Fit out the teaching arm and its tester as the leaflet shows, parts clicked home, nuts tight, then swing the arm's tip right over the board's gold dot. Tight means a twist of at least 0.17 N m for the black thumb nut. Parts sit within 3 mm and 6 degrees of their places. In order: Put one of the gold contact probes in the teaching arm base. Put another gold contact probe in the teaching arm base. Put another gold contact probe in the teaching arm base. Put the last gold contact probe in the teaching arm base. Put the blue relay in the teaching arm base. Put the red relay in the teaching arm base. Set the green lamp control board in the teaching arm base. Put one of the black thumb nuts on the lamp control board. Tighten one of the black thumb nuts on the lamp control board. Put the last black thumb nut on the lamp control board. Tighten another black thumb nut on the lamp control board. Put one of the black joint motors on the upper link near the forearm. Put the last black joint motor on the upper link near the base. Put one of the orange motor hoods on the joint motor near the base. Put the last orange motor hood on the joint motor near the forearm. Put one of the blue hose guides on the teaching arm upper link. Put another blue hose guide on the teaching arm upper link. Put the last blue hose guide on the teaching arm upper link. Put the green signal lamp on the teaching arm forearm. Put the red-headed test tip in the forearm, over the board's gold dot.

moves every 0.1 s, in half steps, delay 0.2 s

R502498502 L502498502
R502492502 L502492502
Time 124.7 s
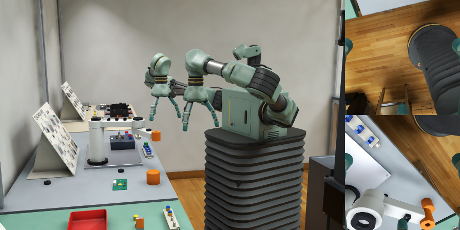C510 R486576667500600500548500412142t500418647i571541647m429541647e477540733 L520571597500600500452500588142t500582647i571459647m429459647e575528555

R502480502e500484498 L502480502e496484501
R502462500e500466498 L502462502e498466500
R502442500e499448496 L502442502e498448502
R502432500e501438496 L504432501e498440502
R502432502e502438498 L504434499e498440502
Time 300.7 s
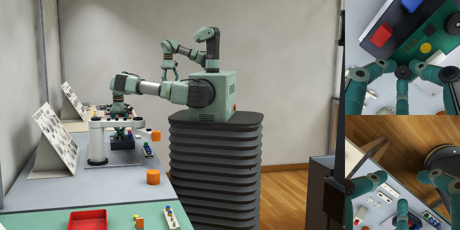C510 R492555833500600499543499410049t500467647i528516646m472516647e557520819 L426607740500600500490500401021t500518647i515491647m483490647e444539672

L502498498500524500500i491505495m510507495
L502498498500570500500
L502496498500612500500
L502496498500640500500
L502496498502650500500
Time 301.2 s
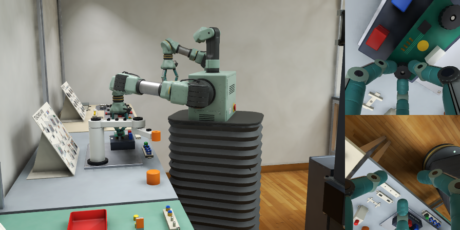C510 R492555833500600499543499410049t500467647i528516646m472516647e557520819 L425607740500600500471500404019t500518647i514491646m484491647e444539672

L502496498502656500500t500490495i490507494m512506494
L504498497502656500500t500489495i489508494m513506493
L504498497500658500500i488509493m515507493
L504496497500658500500t500489495
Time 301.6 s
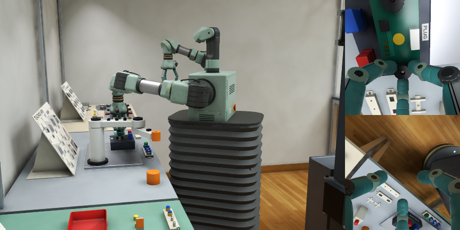C510 R492555833500600499543499410049t500467647i528516646m472516647e557520819 L425607740500600500411500454019t500517647i514491646m484491647e444538672

L504496497500658500500m514507493
L504496497500656500500
L504496497500656500500
L504496497500656500500
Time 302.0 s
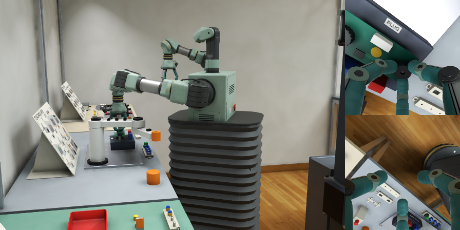C510 R492555834500600499543499410049t500467647i528516646m472516647e557520819 L425607740500600500407501536019t500518647i515491646m485491646e445536673

L504496497500658500500
L504496497502658500500
L504496497500658500500
L503496495500656500500
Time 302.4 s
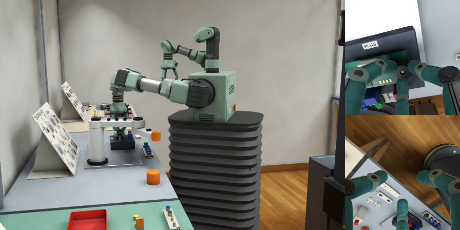C510 R492555833500600499543499410049t500467647i528516646m472516647e557520819 L425607740500600500465501594019t500517647i515491646m485491646e445535673

L503496495500656500500
L503496495500656498500
L503496495500656498500
L503496495500658500500
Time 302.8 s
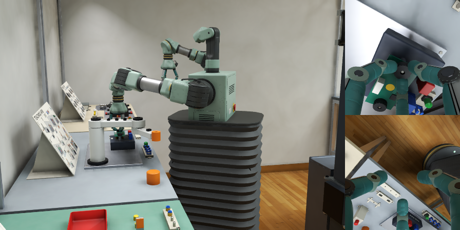C510 R492555834500600499543499410049t500467647i528516646m472516647e557520819 L425607740500600500546500589019t500517647i515491646m485491646e446534673

L503496495500658500500
L503496495500632500500t500494498i493505497m507504497
L503494495500584500500t500501500i499500500m500501500
L503494495500528500500t500502500i501499500m499499500
